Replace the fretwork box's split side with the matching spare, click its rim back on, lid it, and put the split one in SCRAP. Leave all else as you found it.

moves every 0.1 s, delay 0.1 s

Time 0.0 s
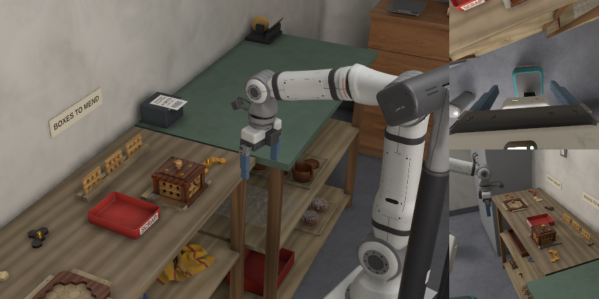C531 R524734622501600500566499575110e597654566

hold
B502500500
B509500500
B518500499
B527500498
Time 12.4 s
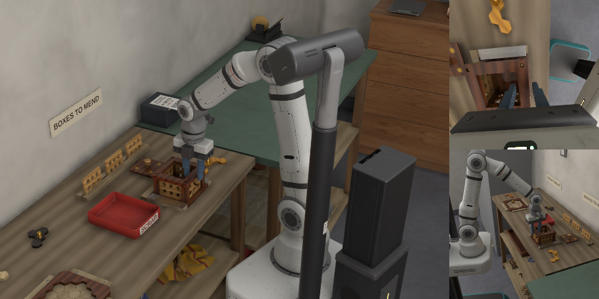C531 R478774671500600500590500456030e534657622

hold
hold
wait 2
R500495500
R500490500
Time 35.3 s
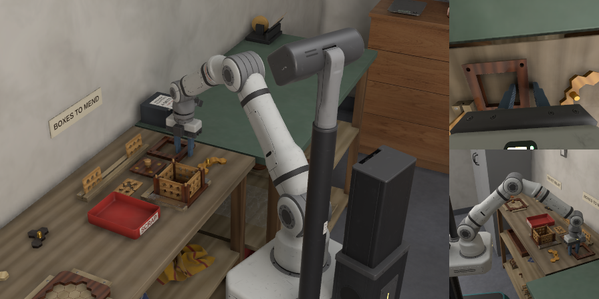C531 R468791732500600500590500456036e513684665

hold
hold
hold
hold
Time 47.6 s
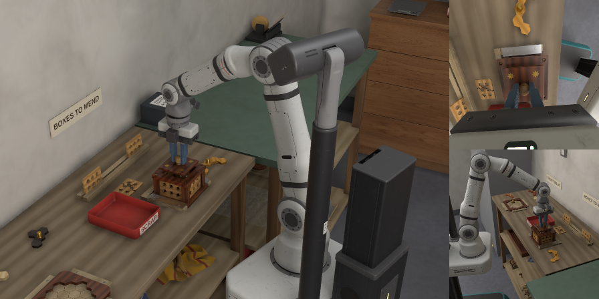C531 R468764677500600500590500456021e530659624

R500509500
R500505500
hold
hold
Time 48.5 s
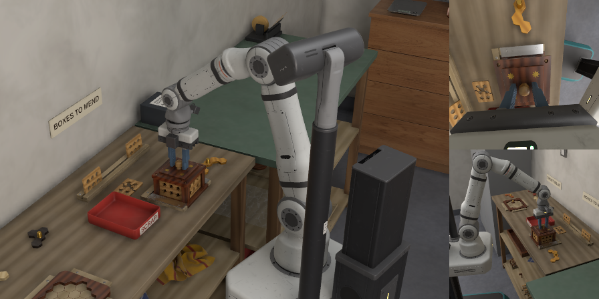C531 R467768677500600500590500456037e529659626

hold
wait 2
R499486500
R497474500500500500536
R489470501
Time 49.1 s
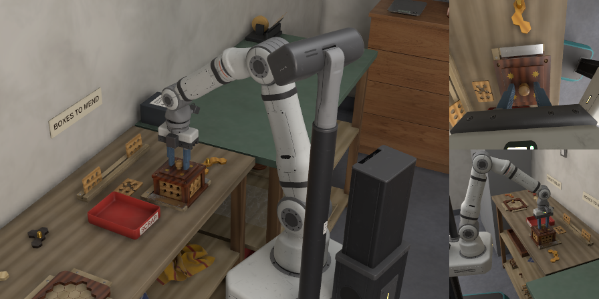C531 R467766677500600500590500456040e529659625

R479476502
R465487504
R456497505
R450505505
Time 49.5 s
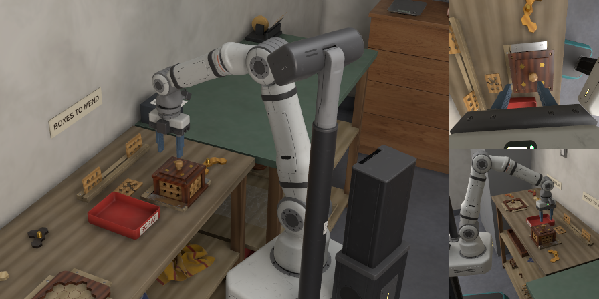C531 R457756678500600500590500456063e524661627

R448508505
R451512504
R456516504
R467525503
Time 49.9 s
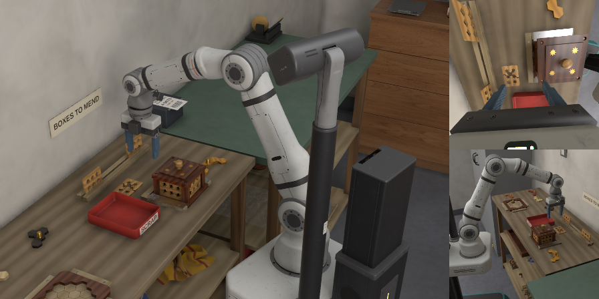C531 R436761680501600500590499456076e508669633

R478534502
R490543501
R496548501
R500543500
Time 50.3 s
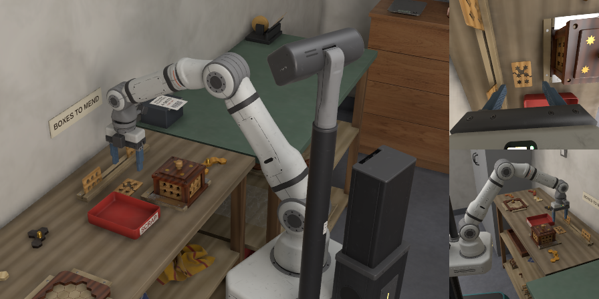C531 R428773681501600500590499456076e501674636

R500533500
R501517500
hold
hold
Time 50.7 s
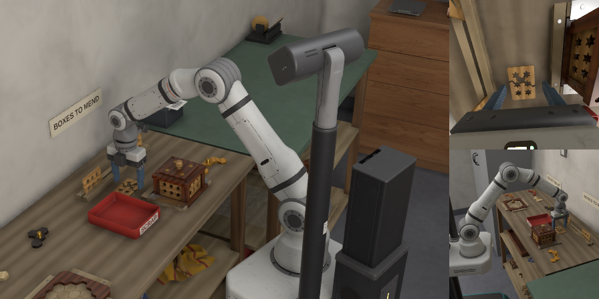C531 R428787681500600500590500456076e496679639

R500499500
R500501500
R499508501500499500500
R498513502
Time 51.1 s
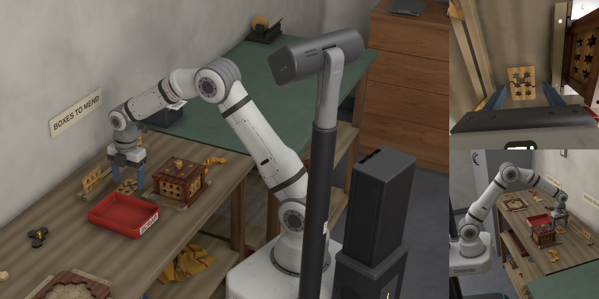C531 R428788681500600500590500456076e496679640

R498511502
hold
hold
R500500500500500500460
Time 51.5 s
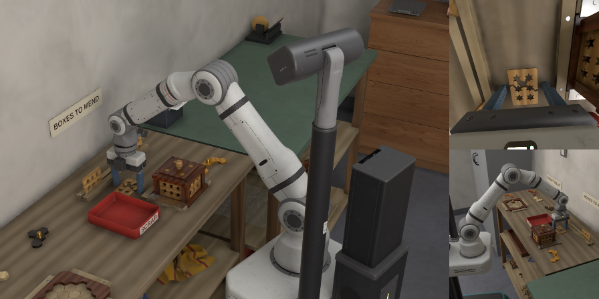C531 R428791681500600500590500457076e495681640

R500500500500500500460
R500499500500500500460
R500499500500500501460
R500500500500500501460
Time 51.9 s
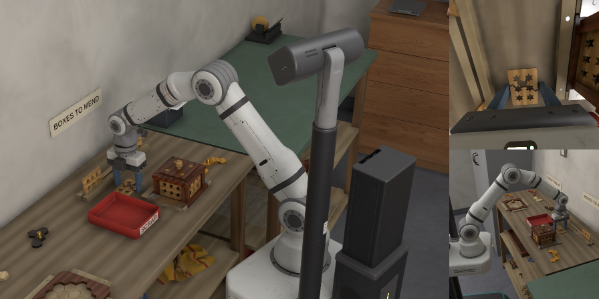C531 R428791681500600500590500457058e495681640

R500500500500500500490
R500500499500500499490
R500500499500500500490
hold
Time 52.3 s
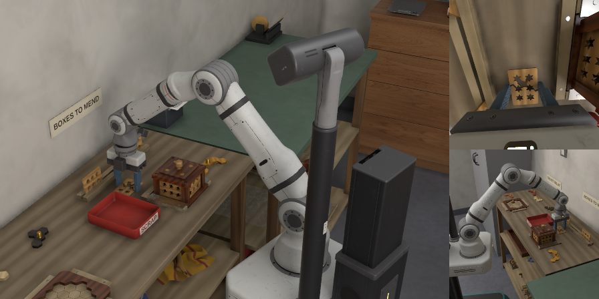C531 R428791681500600500590500457057e495681640

hold
hold
hold
hold
R501487499
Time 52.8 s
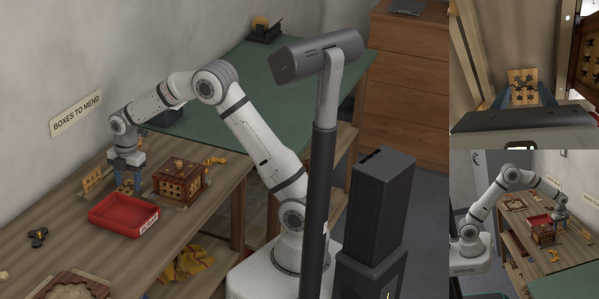C531 R428791681500600500590500457057e495680640

R501474496
R501466489
R501469481
R502476472
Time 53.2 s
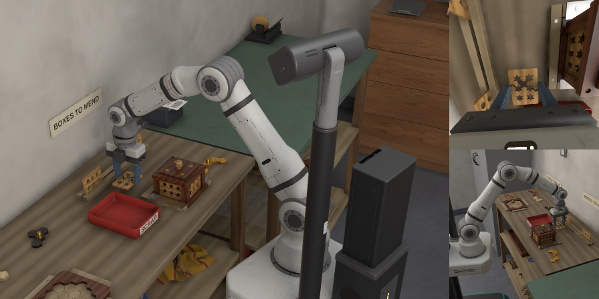C531 R428780677499600500590501457057e500675636

R503483465
R503492457
R504499451500501499500
R504503447
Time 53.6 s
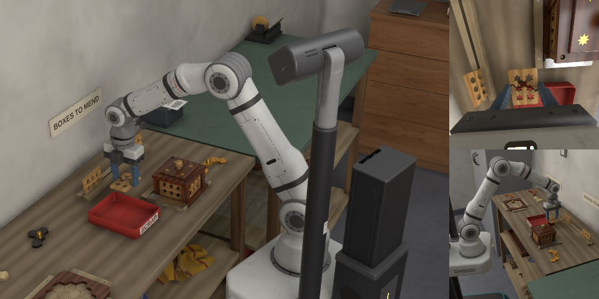C531 R429775663500600500590501457057e503671629

R504504447499501500500
R503503455
R502502467
R501501482
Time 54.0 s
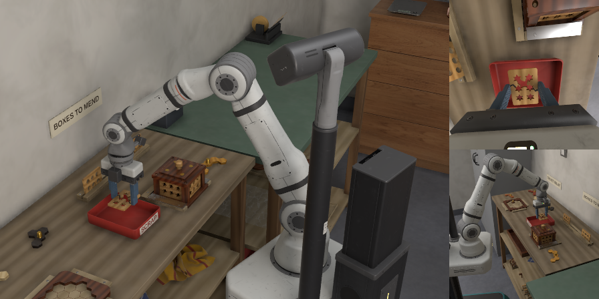C531 R430777643500600500590500455057e506667620

hold
hold
R500500500
R500503500
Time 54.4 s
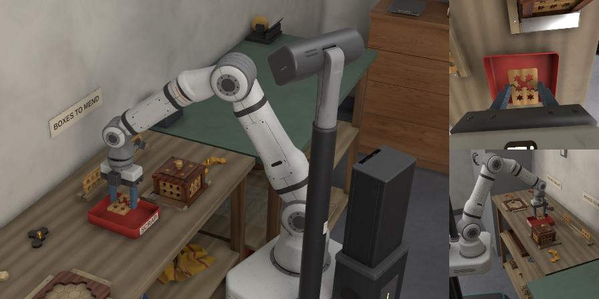C531 R430777640500600500590500455057e506667619

R500517500
R500531501
R500532500
R500522500
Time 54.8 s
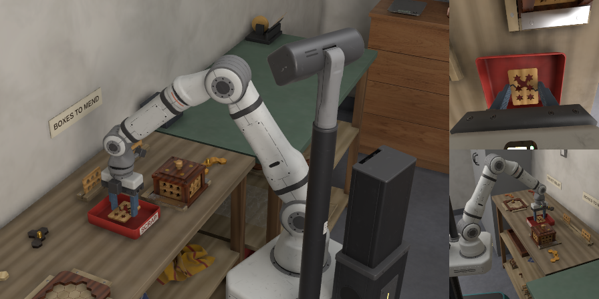C531 R430785640500600500590500455057e503669619

R501510500
R500503500
R500500500
hold
R500500500500500500513
hold
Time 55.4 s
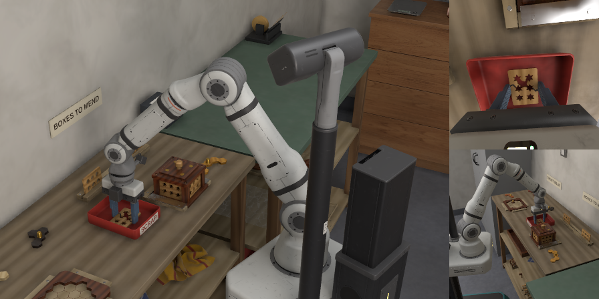C531 R430789640500600500590500455057e500671620

hold
hold
hold
hold
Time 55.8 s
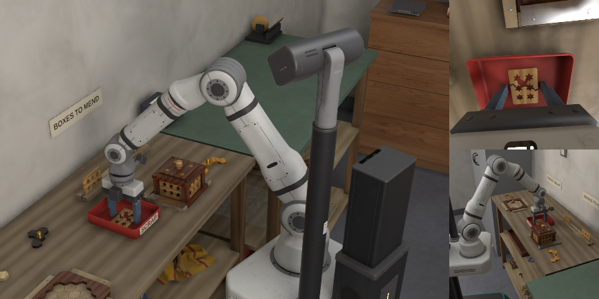C531 R430789640500600500590500455070e500671620

R500484500
R500467500
R501451500
R501447499
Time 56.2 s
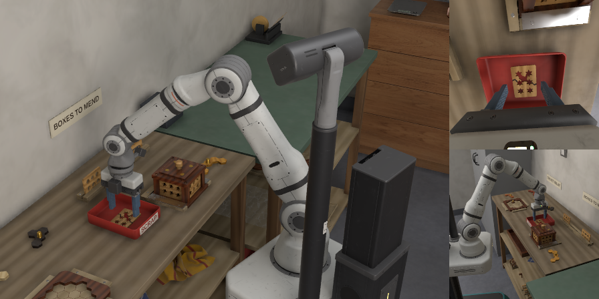C531 R430778640500600500590500455070e506667619

R500451500
R501462500
R501479500
hold
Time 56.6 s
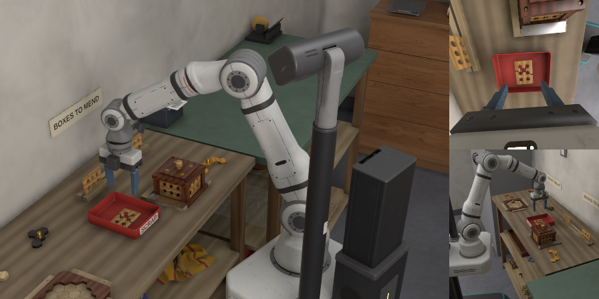C531 R430762640500600500589500455070e512664617

hold
R500500500
hold
hold
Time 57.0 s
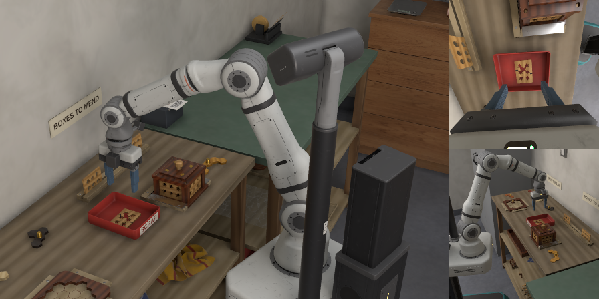C531 R430762640500600500589500455070e513663617

hold
hold
hold
hold
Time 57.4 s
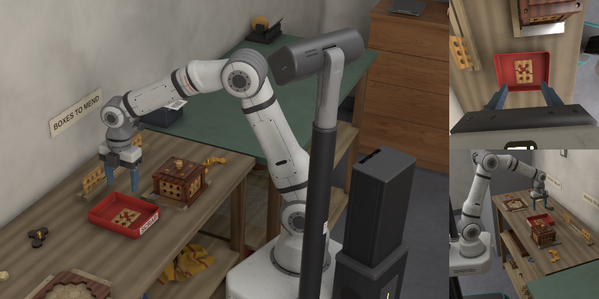C531 R430762640500600500589500455070e513663617

hold
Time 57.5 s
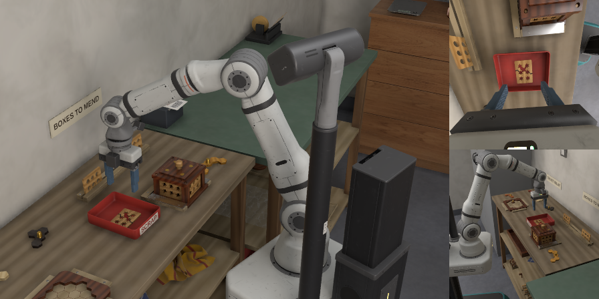C531 R430762640500600500589500455070e513663617

hold
hold
hold
hold
R500500500
done
